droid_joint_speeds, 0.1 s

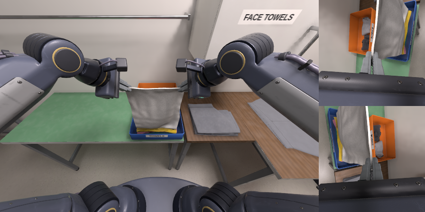R joints -28 -8 11 95 -19 63 -60, 392 -85 380, 58 33 -74, 79 0 61, 3. L joints -31 -11 3 95 -18 65 -66, 392 124 381, 58 -32 -75, -79 -1 -62, 3. Torso joints 387. Base. Head 0 45. Camera 52 0 623, 71 0 -71, 0 -100 0

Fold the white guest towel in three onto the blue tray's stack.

[0.02, 0.03, -0.05, 0.05, 0.05, -0.05, -0.04, 1.00, 0.02, 0.03, -0.04, 0.08, 0.03, -0.07, -0.01, 0.96, 0.000, 0.000, 0.000, 0.00, 0.00, 0.00]
